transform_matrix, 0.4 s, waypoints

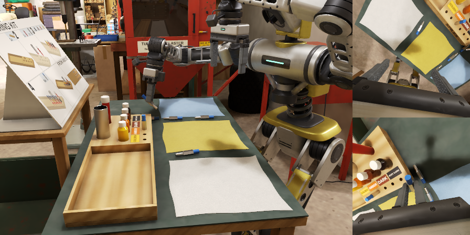R 434 -325 98, 23 4 -97, -70 -69 -19, 16. L 342 7 275, 0 0 -100, 0 -100 0, 110. Base. Camera 937 634 453, -51 -78 -37, -83 55 -1
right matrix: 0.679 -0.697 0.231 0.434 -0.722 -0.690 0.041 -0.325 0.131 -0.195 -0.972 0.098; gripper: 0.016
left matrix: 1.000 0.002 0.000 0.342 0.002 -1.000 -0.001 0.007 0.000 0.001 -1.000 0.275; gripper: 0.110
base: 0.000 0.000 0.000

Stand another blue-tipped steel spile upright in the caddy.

right matrix: 0.699 -0.490 0.521 0.460 -0.497 -0.857 -0.138 -0.282 0.514 -0.163 -0.842 0.109; gripper: 0.000
left matrix: 1.000 0.002 0.001 0.342 0.002 -1.000 -0.001 0.007 0.001 0.001 -1.000 0.275
